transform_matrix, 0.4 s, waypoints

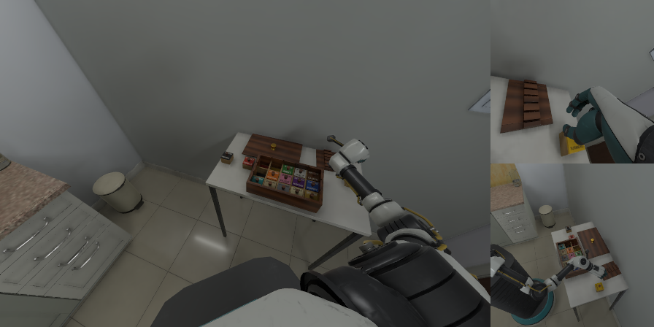R 404 -687 117, 10 -18 -98, 29 -94 20, 22, tips 15 28 124, 24 65 125, 7 65 125, -10 40 66, -21 39 60. Base. Camera 65 -34 699, 63 -23 -74, -35 -94 0
matrix: 0.951 0.293 0.099 0.404 0.306 -0.936 -0.175 -0.687 0.041 0.197 -0.980 0.117; gripper: 0.022; thumb: 0.015 0.028 0.124; index: 0.024 0.065 0.125; middle: 0.007 0.065 0.125; ring: -0.010 0.040 0.066; little: -0.021 0.039 0.060
base: 0.000 0.000 0.000

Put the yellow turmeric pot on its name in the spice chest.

matrix: 0.997 -0.076 -0.007 0.353 -0.075 -0.972 -0.221 -0.709 0.010 0.221 -0.975 0.097; index: 0.023 0.066 0.125; little: -0.021 0.039 0.059
